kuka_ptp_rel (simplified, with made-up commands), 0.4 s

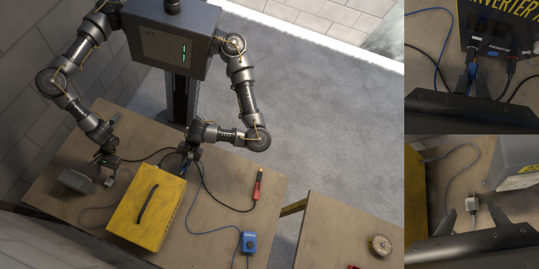R joints 86 14 -120 88 -51 -31 -17, 619 -134 78, 48 -1 -87, -3 -100 0, 71. L joints 65 36 -89 125 -83 -56 -12, 477 200 109, 53 -7 -85, -11 -99 1, 18. Torso joints 838. Base. Camera 835 289 1238, -43 -5 -90, -28 96 9

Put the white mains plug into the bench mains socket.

R: PTP_REL {A1 -0.10, A2 -0.14, A3 -0.02, A4 -0.30, A5 0.05, A6 0.10, A7 -0.11}
L: PTP_REL {A1 6.26, A2 -11.15, A3 -16.50, A4 -8.91, A5 11.63, A6 -1.15, A7 4.64}
L: GRIP(0.0)
